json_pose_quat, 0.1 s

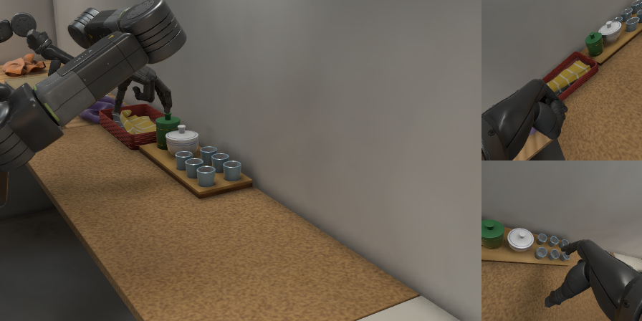R 477 -77 198, 5 6 -100, 74 -67 0, 96, tips 15 -12 123, 24 106 124, 7 106 125, -10 41 66, -21 39 59. L 539 355 152, -5 -9 -99, -90 44 0, 0, tips 21 -44 81, 17 -48 125, 6 -43 74, -10 -40 66, -22 -39 60. Base. Camera -392 -1237 602, 68 65 -35, 69 -72 0
{"right": {"position": [0.477, -0.077, 0.198], "rotation": [0.017, -0.912, -0.407, -0.036], "gripper": 0.096, "thumb": [0.015, -0.012, 0.123], "index": [0.024, 0.106, 0.124], "middle": [0.007, 0.106, 0.125], "ring": [-0.010, 0.041, 0.066], "little": [-0.021, 0.039, 0.059]}, "left": {"position": [0.539, 0.355, 0.152], "rotation": [0.045, 0.527, -0.848, 0.028], "gripper": 0.000, "thumb": [0.021, -0.044, 0.081], "index": [0.017, -0.048, 0.125], "middle": [0.006, -0.043, 0.074], "ring": [-0.010, -0.040, 0.066], "little": [-0.022, -0.039, 0.060]}, "base": [0.000, 0.000, 0.000]}

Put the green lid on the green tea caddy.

{"right": {"position": [0.453, -0.103, 0.197], "rotation": [0.017, -0.916, -0.398, -0.037], "middle": [0.007, 0.107, 0.125], "ring": [-0.010, 0.041, 0.065]}, "left": {"rotation": [0.044, 0.527, -0.848, 0.028], "index": [0.017, -0.048, 0.124], "little": [-0.022, -0.039, 0.059]}}
